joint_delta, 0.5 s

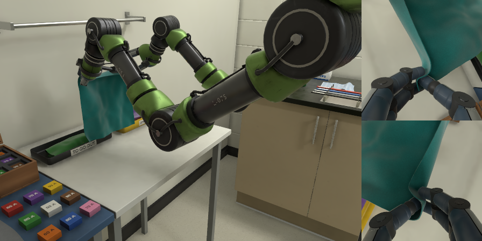R joints -7 44 88 -5 -103 -32, 819 -102 307, 83 37 -42, 22 48 85, 0, tips 0 -3 145, 12 3 147, -12 4 147. L joints -9 45 87 -5 -103 -32, 819 83 309, 82 -38 -42, -21 48 -85, 0, tips 0 4 144, 12 -4 146, -12 -1 147. Torso joints 610. Base. Camera -16 733 549, 52 -77 -37, -82 -57 2

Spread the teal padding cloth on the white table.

R499492465490513478500t500529480i500474484m500475485 L498491464489513484500t500471480i500523487m500525485
